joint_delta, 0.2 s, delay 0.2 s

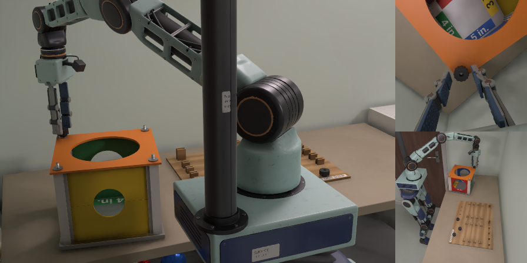R joints -39 57 -22 50 19 76 143, 607 327 250, 0 0 -100, -86 52 0, 44. Torso joints 438. Base. Camera -793 415 696, 89 -30 -33, -33 -94 -2

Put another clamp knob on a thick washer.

R492369497686472447398500 B500500500
